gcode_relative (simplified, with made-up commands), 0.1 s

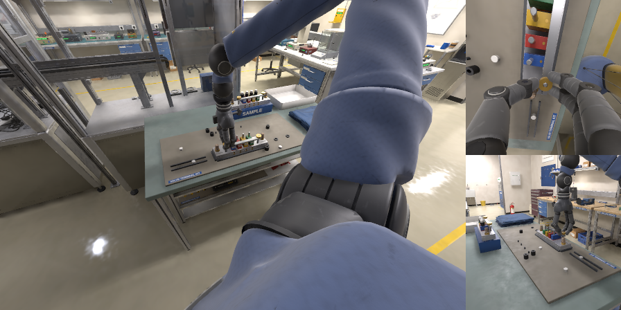R 529 -484 96, -1 0 -100, -93 36 1, 15, tips 0 -18 176, 15 17 177, -15 20 178. Base. Head -48 44. Camera 109 -69 586, 48 -53 -70, -74 -67 0

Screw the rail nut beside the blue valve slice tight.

G91 G1 X0.0 Y0.0 Z0.0 A0.1 B0.1 C-5.3 S0.5
